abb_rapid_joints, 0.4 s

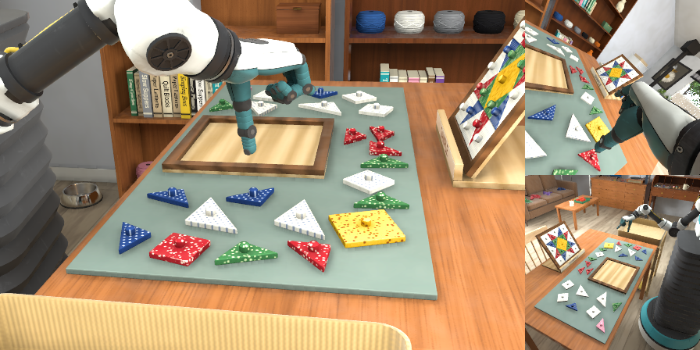R joints 22 17 102 56 -72 -36, 567 -188 185, 30 30 -90, 64 64 43, 72, tips 15 -12 123, 16 105 124, 6 44 74, -10 40 66, -22 39 60. Torso joints 361. Base. Camera 572 -917 414, -4 92 -39, 100 3 -3
MoveAbsJ [22.4,16.9,101.6,56.1,-71.6,-36.2], vmax, fine, tool0;
g_MoveTo 71.8;
Set_thumb [15.1,-12.3,123.0];
Set_index [15.6,105.5,123.8];
Set_middle [5.9,43.5,74.2];
Set_ring [-10.2,40.1,66.5];
Set_little [-21.6,39.0,59.7];
Set_torso [360.7];
Set_base [0.0,0.0,0.0];

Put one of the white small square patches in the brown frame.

MoveAbsJ [22.5,16.7,101.7,56.0,-71.7,-36.2], vmax, fine, tool0;
g_MoveTo 71.6;
Set_thumb [14.9,-12.0,123.1];
Set_index [15.7,105.6,124.2];
Set_middle [5.8,43.3,74.9];
Set_ring [-10.2,40.2,66.2];
Set_little [-20.8,39.5,59.3];
Set_base [21.8,71.3,3.8];
